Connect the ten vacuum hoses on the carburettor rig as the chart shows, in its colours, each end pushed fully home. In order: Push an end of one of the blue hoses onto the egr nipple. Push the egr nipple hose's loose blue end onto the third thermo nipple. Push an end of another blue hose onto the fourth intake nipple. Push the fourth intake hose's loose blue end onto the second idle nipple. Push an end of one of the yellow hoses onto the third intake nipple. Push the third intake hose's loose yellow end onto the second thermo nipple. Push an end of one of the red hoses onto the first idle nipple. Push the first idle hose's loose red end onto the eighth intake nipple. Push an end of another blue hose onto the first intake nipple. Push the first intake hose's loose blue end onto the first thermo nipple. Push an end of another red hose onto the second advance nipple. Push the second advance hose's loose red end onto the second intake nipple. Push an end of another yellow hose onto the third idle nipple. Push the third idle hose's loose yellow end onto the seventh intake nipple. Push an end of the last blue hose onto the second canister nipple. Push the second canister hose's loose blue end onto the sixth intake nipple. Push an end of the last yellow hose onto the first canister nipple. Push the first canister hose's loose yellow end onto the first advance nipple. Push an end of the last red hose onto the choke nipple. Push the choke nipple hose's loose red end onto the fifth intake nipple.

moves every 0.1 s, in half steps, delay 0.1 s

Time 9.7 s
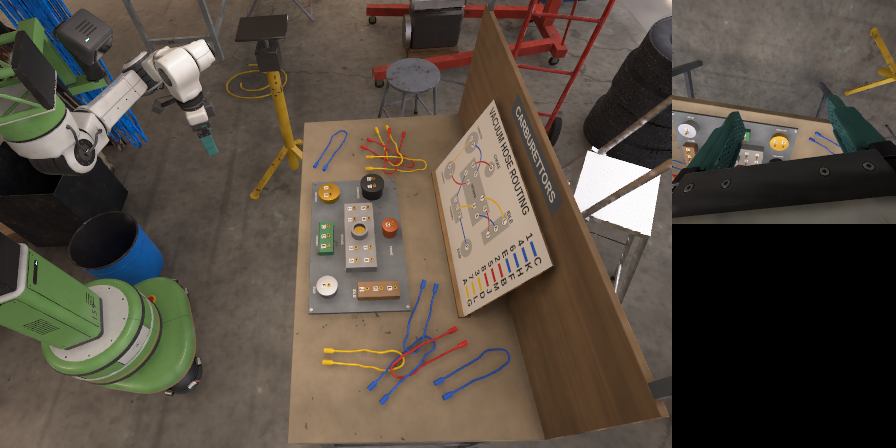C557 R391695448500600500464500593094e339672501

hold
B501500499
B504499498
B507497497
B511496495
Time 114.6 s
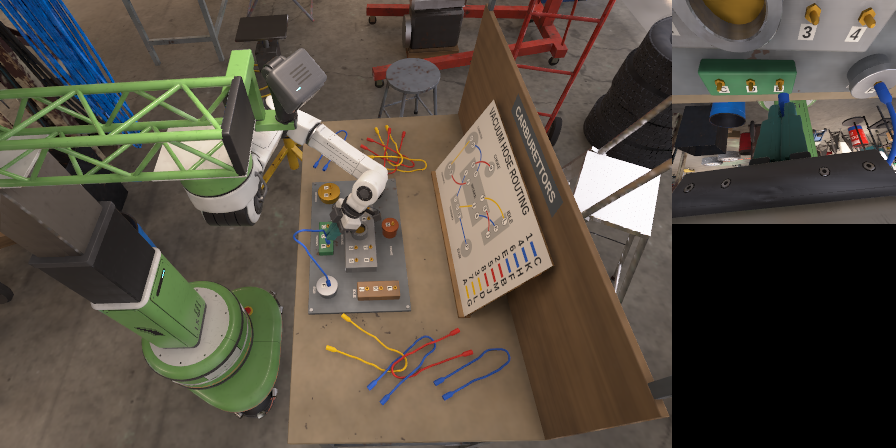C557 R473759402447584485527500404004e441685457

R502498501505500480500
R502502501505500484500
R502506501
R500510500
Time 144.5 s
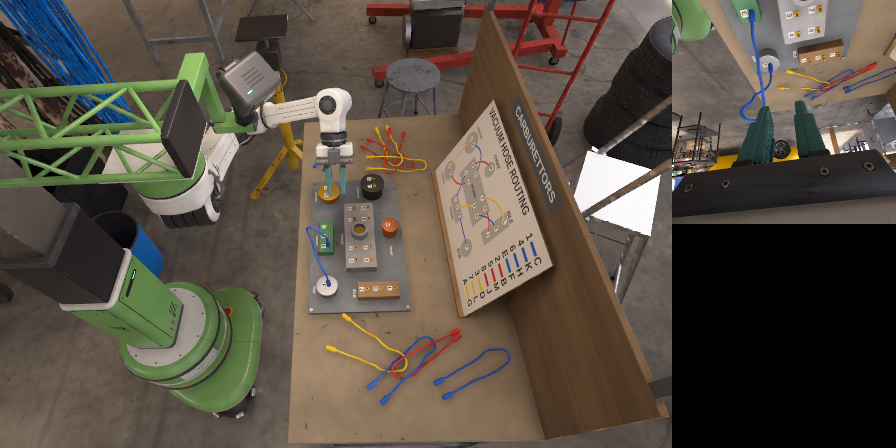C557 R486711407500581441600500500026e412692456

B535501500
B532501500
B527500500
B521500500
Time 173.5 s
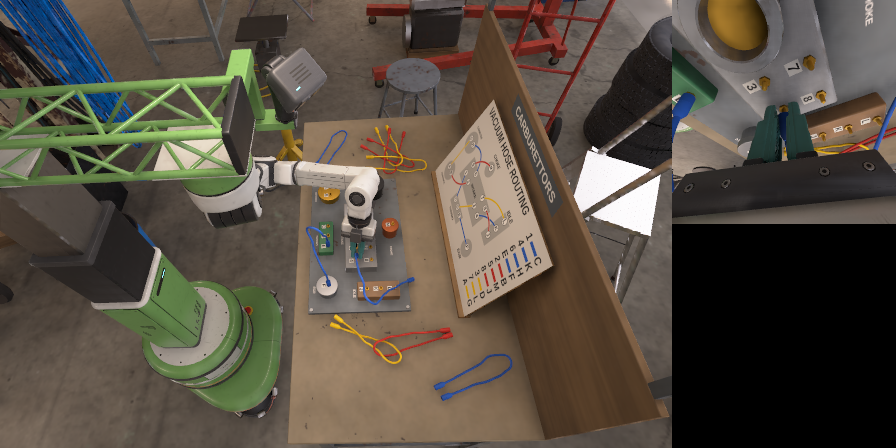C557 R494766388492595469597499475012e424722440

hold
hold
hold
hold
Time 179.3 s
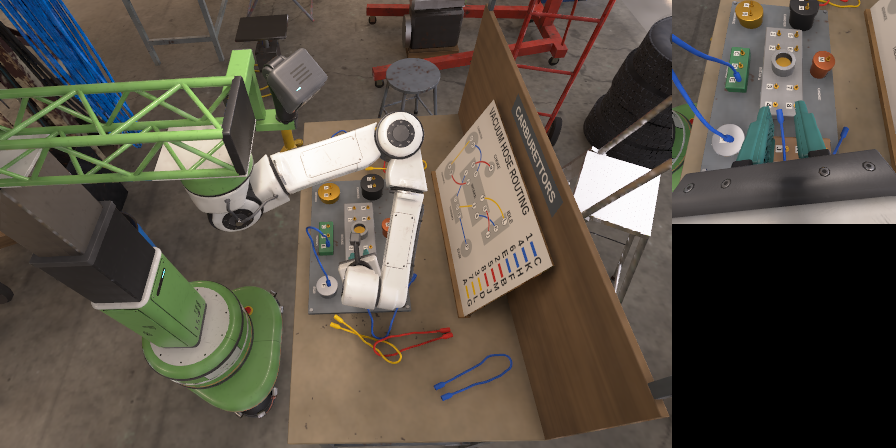C557 R496736371502569572596479516026e518648393

R501578503
R499572502
R499562502
R500548500
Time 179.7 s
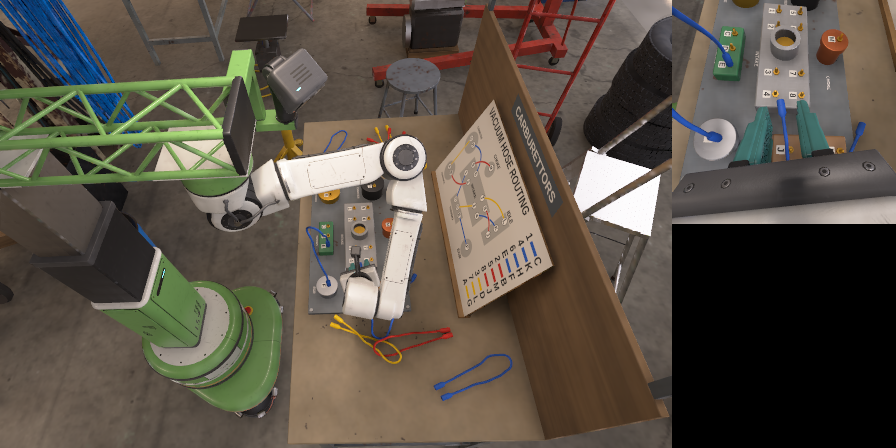C557 R496752371503569572597480516030e520660390

R500526500
R500508500
hold
R500500500
hold
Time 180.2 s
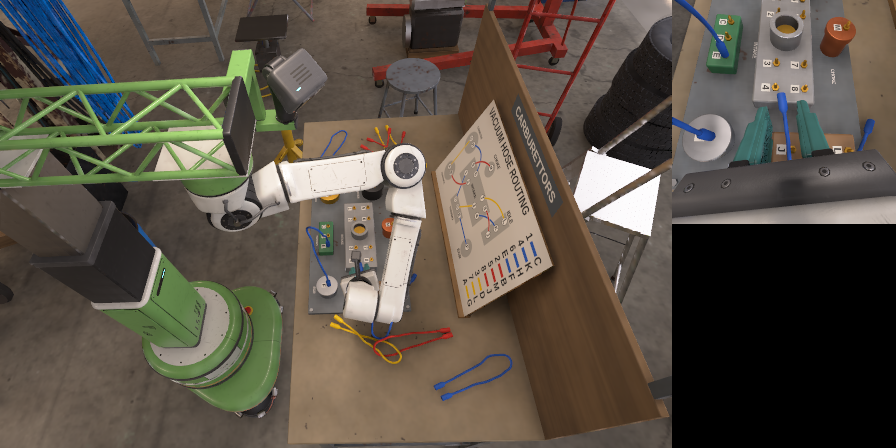C557 R496757371503569572597479516030e520666389

R499508509494500499500
R500524526486500496500
R498536537480500495500
R499542535480500497500
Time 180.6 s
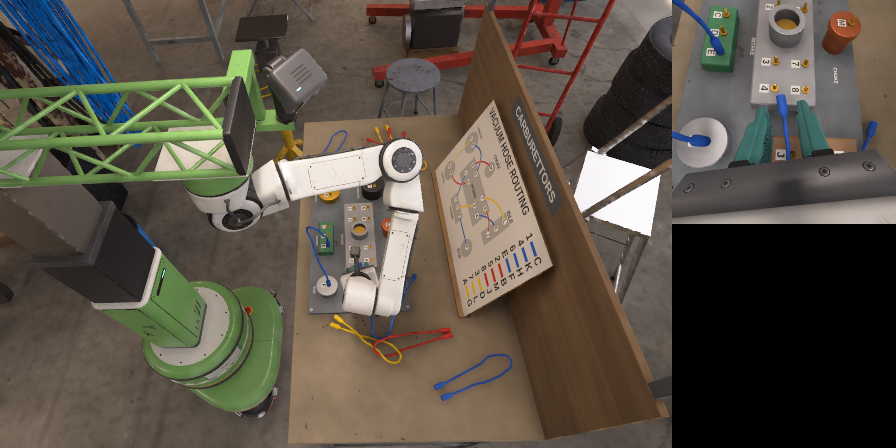C557 R496760375504574568596479517030e519666393

R500540526487500499500e479520553
R499534516e483534534
R500522507e489530517
hold
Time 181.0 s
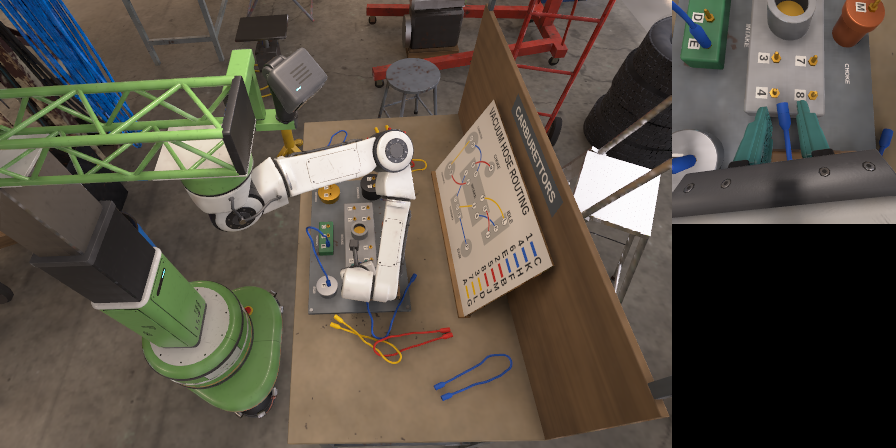C557 R496768380505579561596479518030e515670404

hold
hold
R500500500500500500470
hold
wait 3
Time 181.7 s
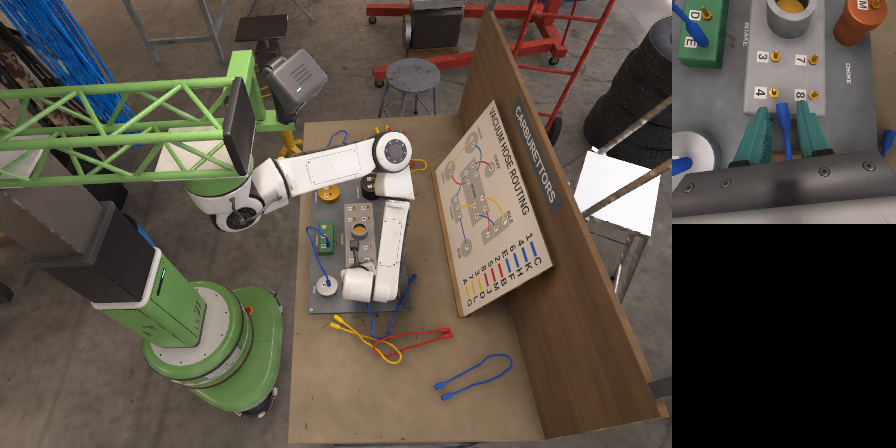C557 R497769380505579562596479519027e514671405

hold
hold
hold
Re493512512
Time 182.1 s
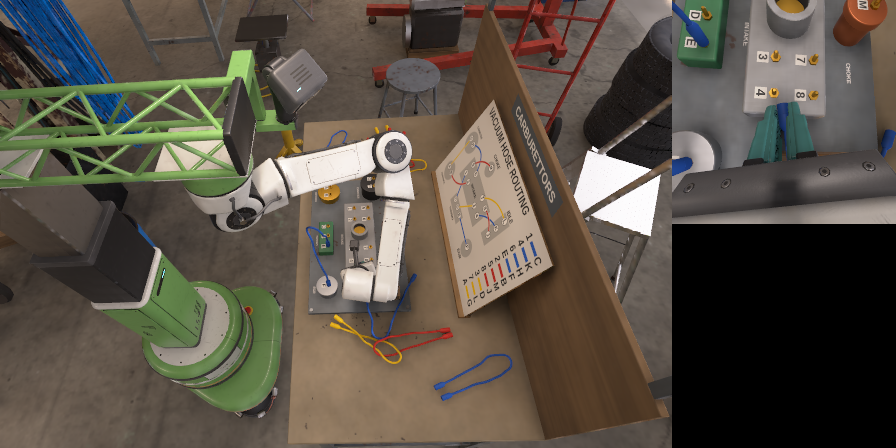C557 R497769380505579562596479519012e514671405

Re480534532
Re469552546
Re461562547
Re458562545
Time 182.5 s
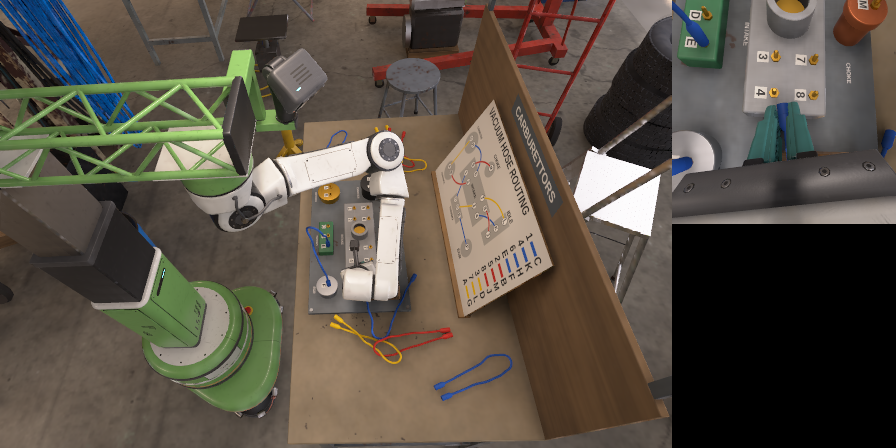C557 R497769380505579561596479519012e511677411

Re457562539
R500492500e468542529
R500480500e485512517
R503466499497502498500e496484514
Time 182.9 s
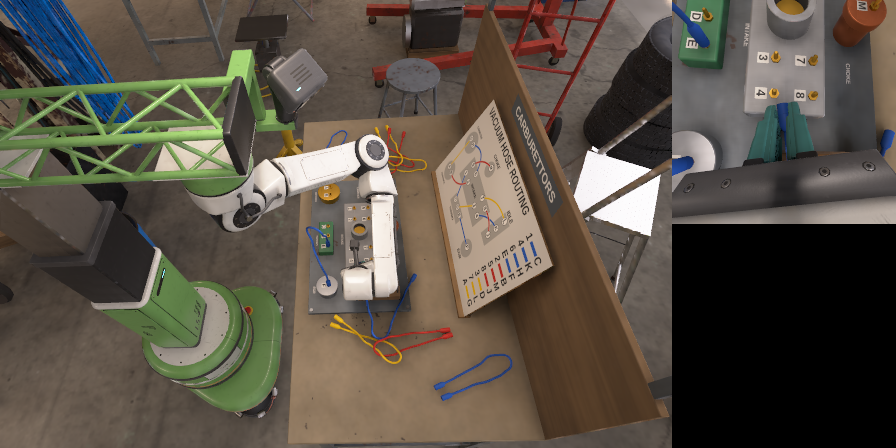C557 R497768380505579561596479519012e502689419

R504454498492502497500e496468521
R505440496487500499500e490458531
R507426497484500499500e485446540
R508412495478502498500
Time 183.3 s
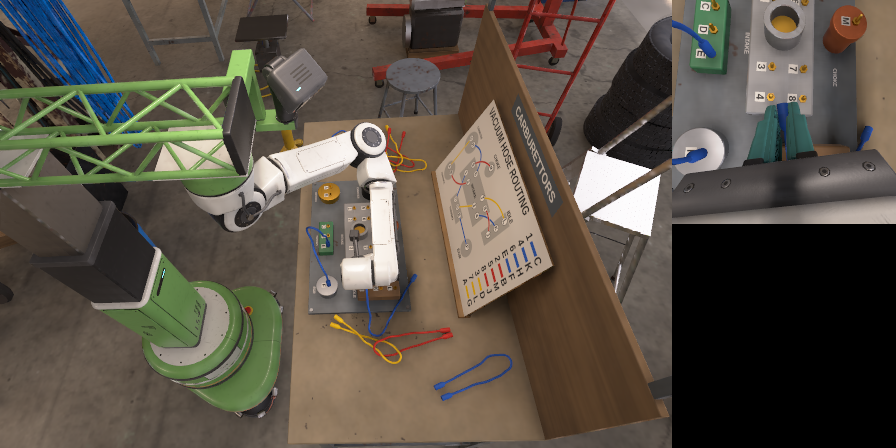C557 R497757379506583556596480519012e501683424

R509400494474502496500
R509392494470502495500e437472567
R510390492466502498500e422500572
R510390492464502497500e424510561
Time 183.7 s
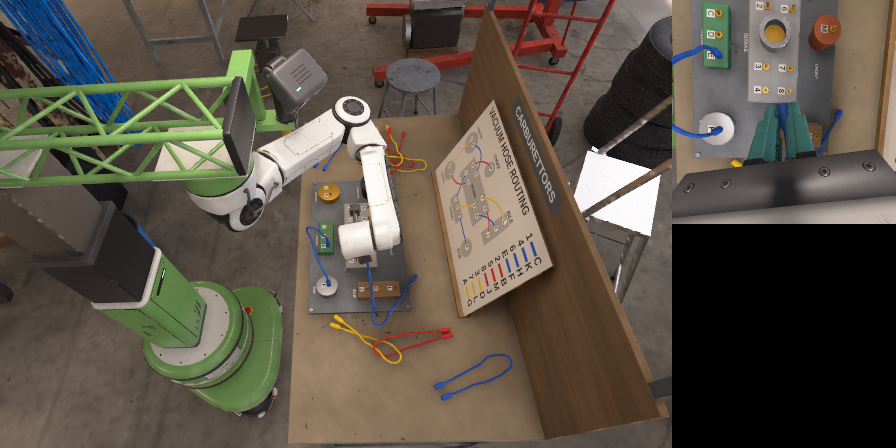C557 R499735378509592538596481522012e493672436

R511390490463502496500e433504548
R511388490463502496500e442508539
R511388490463502496500e453504530
R515394491463502496500
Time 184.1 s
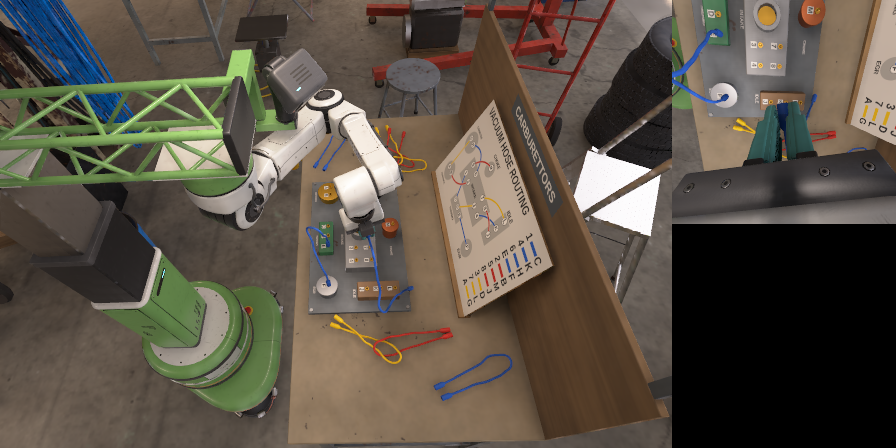C557 R502709376513599508596485525012e476673448

R522400490463502496500
R535412489463502496500
R548424487463502496500e482498510
R561442486463502496500e481498512
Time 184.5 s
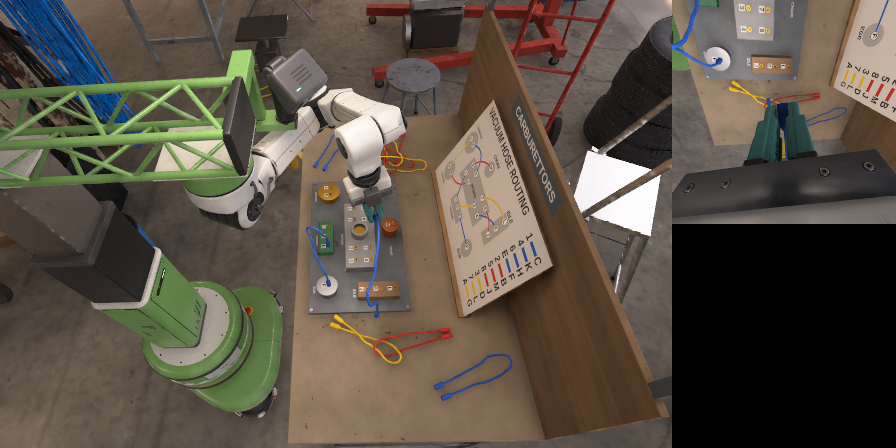C557 R507692374516598485596489526012e472673450

R567458487461502495500e480504509
R570484487461502495500e488538500
R570510487461502495500e495570490
R562534487463502496500
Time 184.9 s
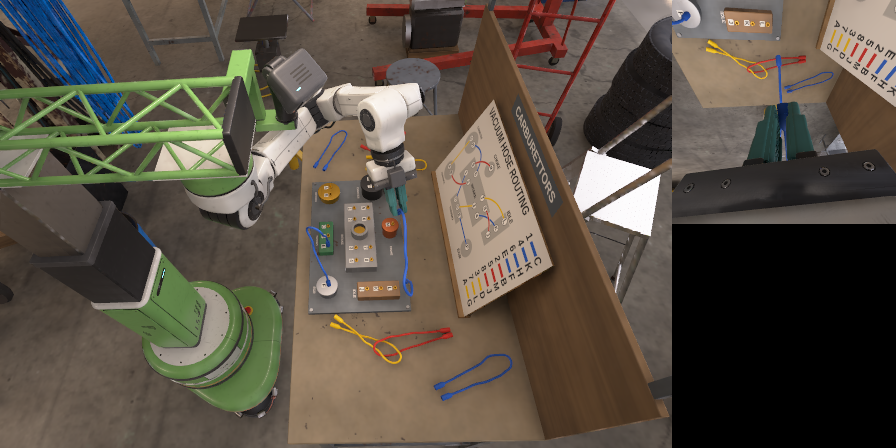C557 R521685371518589459596493527012e469675452

R551552490464500494500
R539566491465500495500
R526580493467502496500
R516590493470502495500e445614459
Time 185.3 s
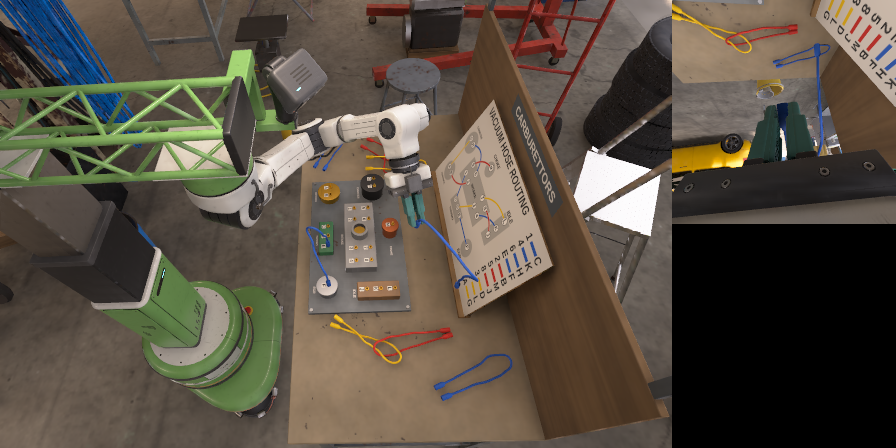C557 R532699369520573435596498527012e463703445

R506596494475500494500e439606455
R497594498482500496500e440592453
R493590500485502498500e446578454
R488582504489502498500e448562458
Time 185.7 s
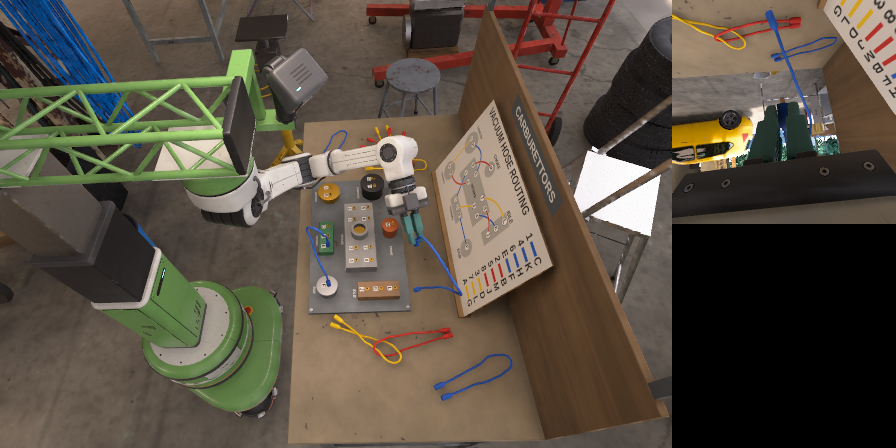C557 R532717368522562425596499527012e453720437

R481576507496500500500e450550464
R472566511497500501500e449540468
R464556516
R457548520
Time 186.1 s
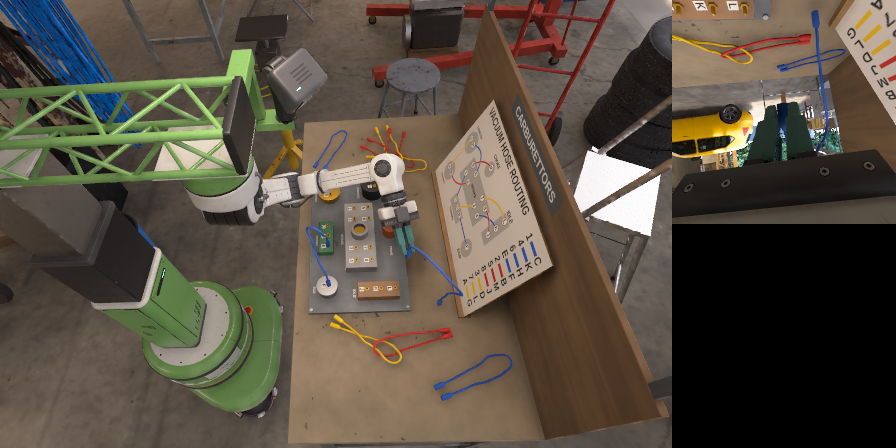C557 R528733370522558422596500527012e442731429

R450540523502500501500
R445536524
R441532527
R438530527e436512479
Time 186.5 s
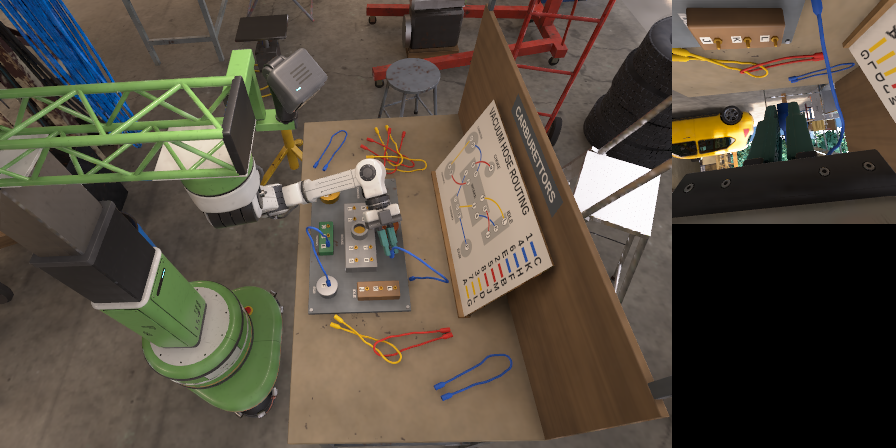C557 R517741375522559422596500527012e429737423

R438530527e434508480
R441530527e437504480
R445532524
R450534523
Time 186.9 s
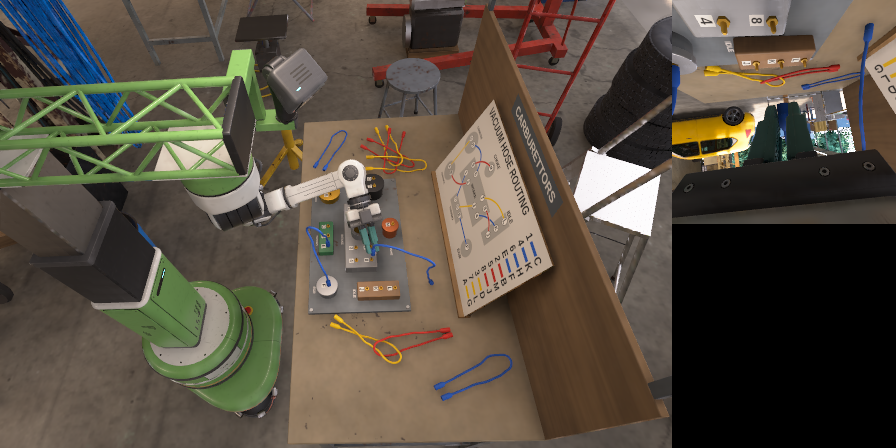C557 R504748381522559422596500527012e415740418

R457538520
R466536517
R474534512
R483530508
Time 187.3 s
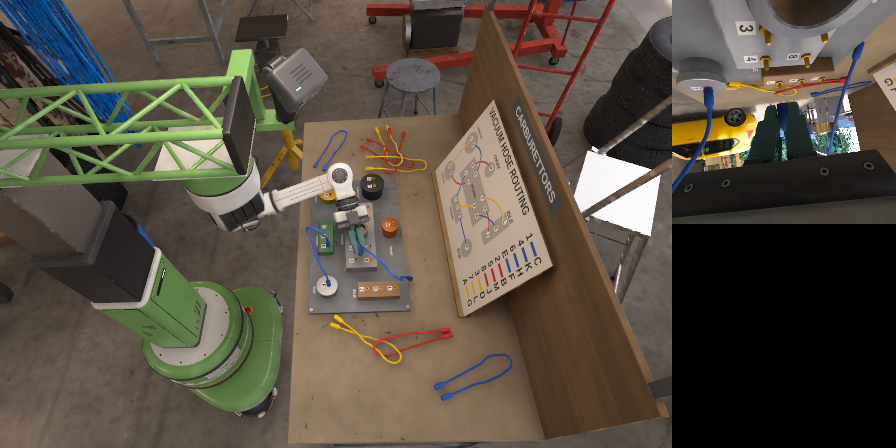C557 R496756385522559422596500527012e405740414

R490526505
R493520503
R497514501
R500508500
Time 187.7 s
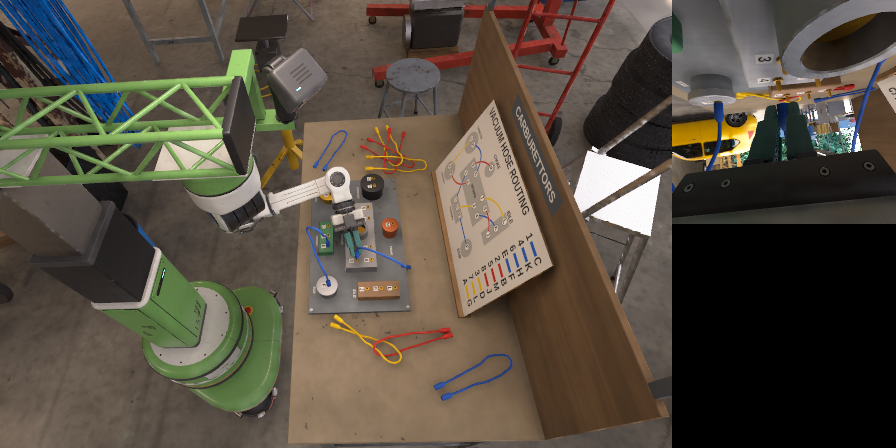C557 R494761386521559422596500527012e402740412

R500504500
hold
hold
hold
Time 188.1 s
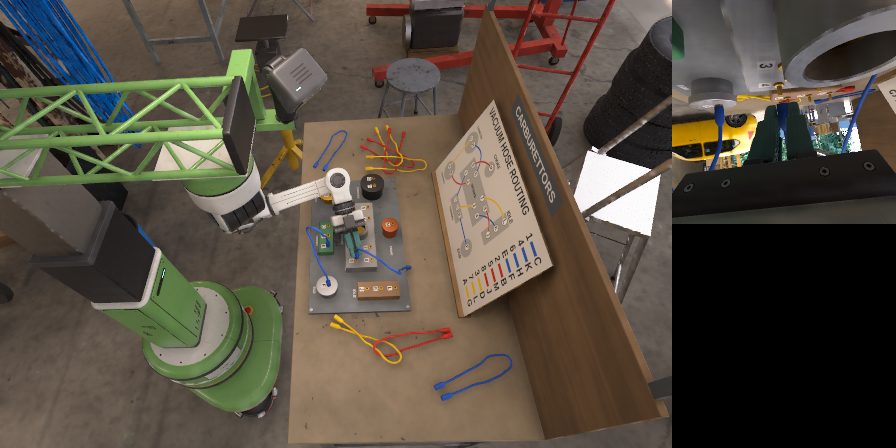C557 R494762386521559422596500527012e402740412

R500504500506500501500
R500510500511500502500
R500514500509502501500
R500514500
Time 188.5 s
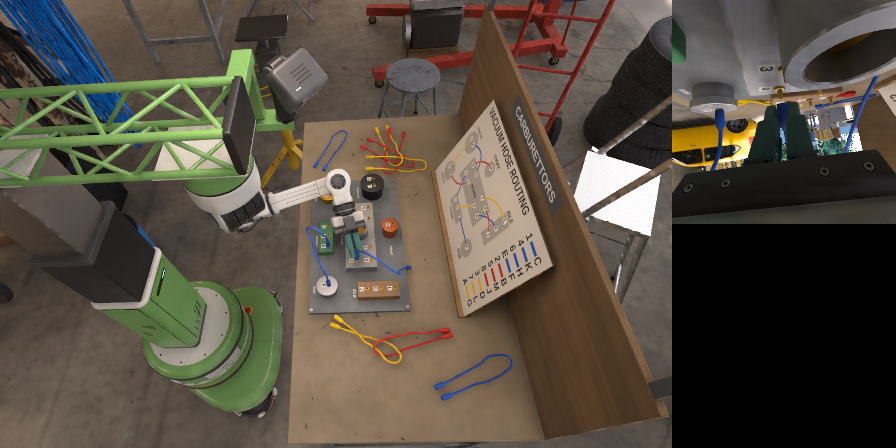C557 R494763386521563425596500527012e402739413

R500512500
R500510500
R500510500
hold
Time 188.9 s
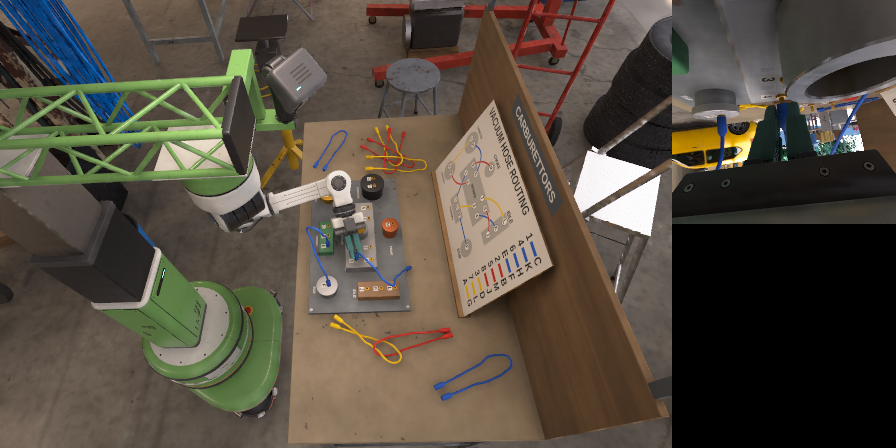C557 R493765386520563425597500526012e402739413

hold
hold
R501508498
R501512498
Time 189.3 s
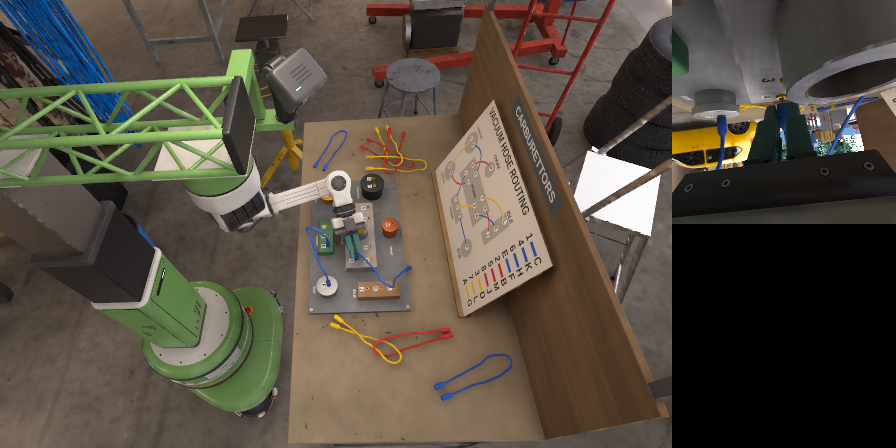C557 R493765386520563425597500526012e402739413

R501516498
R501520498
R501526498
R502528497
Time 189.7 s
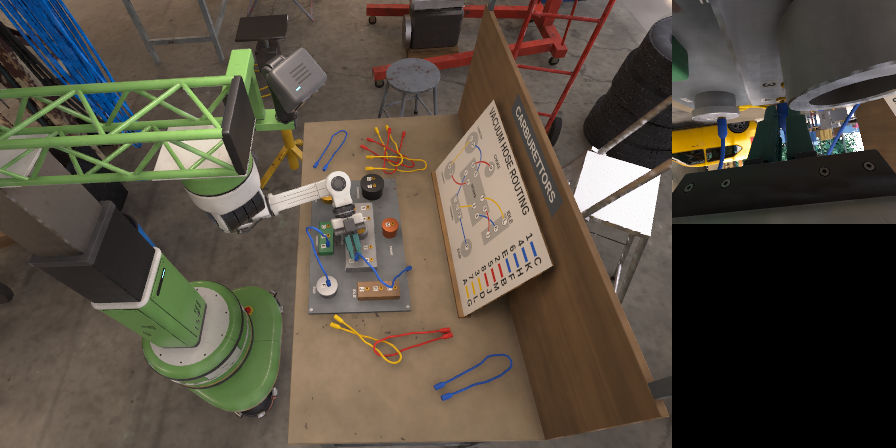C557 R493766386521562424597499526012e402739412

R502524497
R502522497
R502512497
R502502497
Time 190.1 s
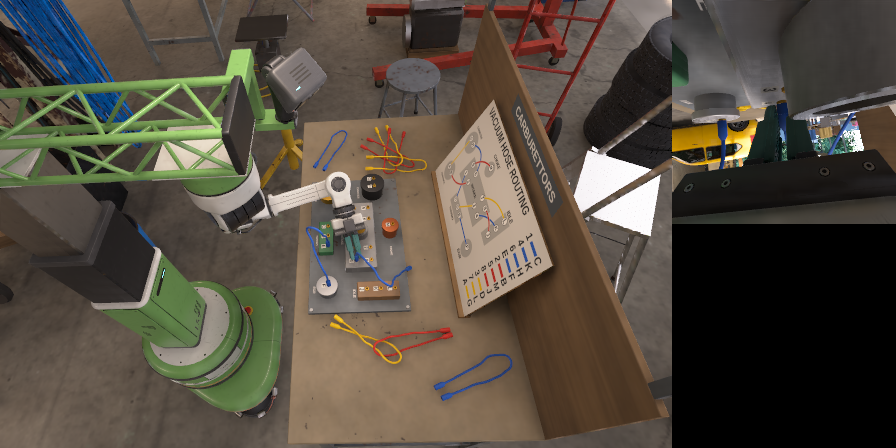C557 R493767386521561423597499526012e401739412

R502498497
hold
hold
hold
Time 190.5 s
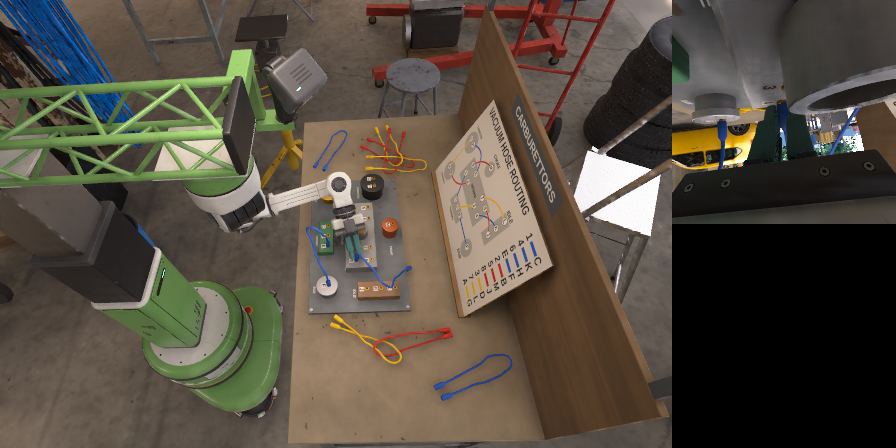C557 R493767386520564425597500526012e402739413

R500500500
hold
hold
hold
R500500500500500500514
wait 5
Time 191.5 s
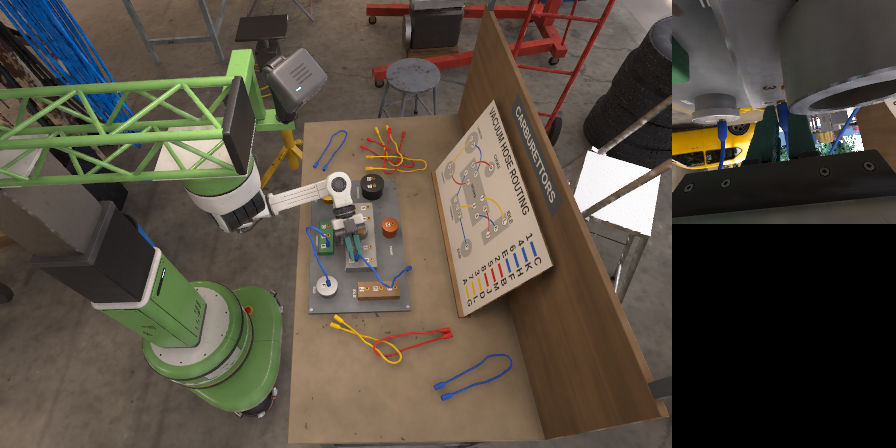C557 R493767386520563425597500526023e401739412

hold
hold
R498492503
R496474514
R494454525
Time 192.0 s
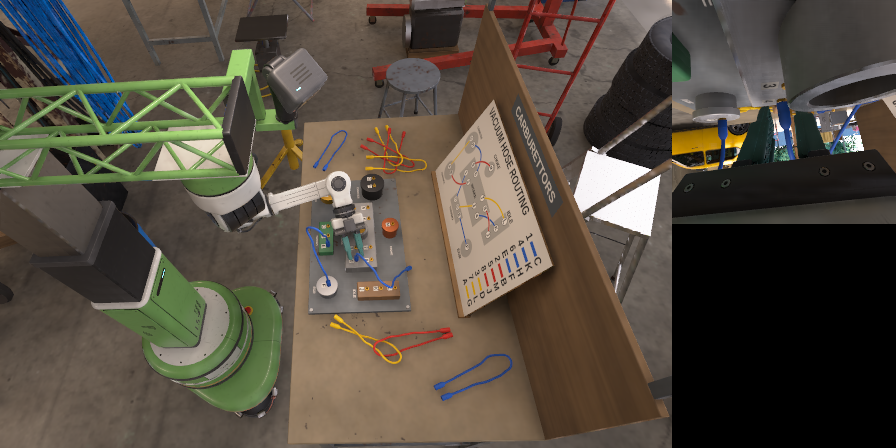C557 R493765387520563425597500526026e401739414

R493436526
R492420524
R495406516
R497398508
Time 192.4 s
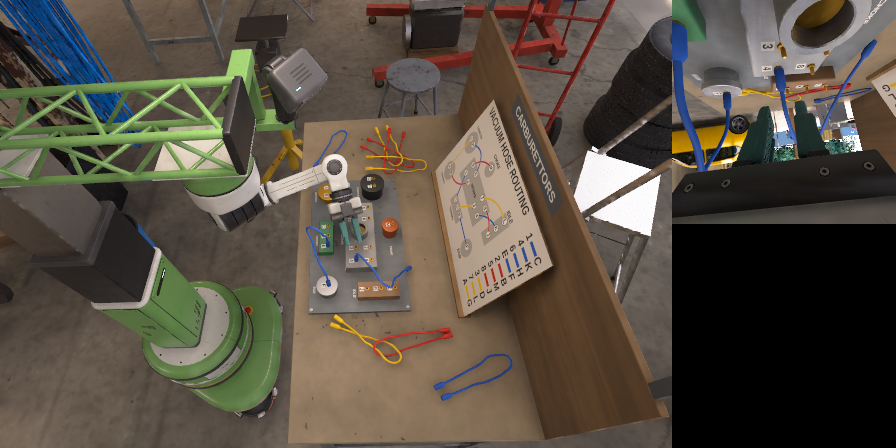C557 R492751392520564425597500526026e402736418

R500396504
R499396502
R500394500
R501396498e526456556
